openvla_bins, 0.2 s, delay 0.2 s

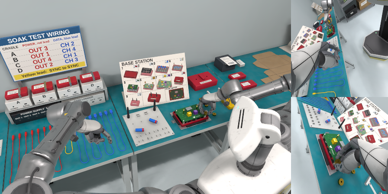R 353 88 1349, 2 77 64, -88 -29 38, 14, tips 16 35 133, 26 65 135, 6 65 135, -11 44 64. L -213 202 954, -11 81 58, -80 28 -53, 0, tips 27 -85 102, 31 -119 131, 6 -44 70, -11 -41 63. Base. Camera 998, -1 -76 -65

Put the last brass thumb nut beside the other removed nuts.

128 128 128 127 95 100 0 128 129 128 128 128 128 128 128 128 128 128 127 128 128 128 128 128 128 0 128 128 128 128 128 128 128 128 128 128 128 128 128 128 128
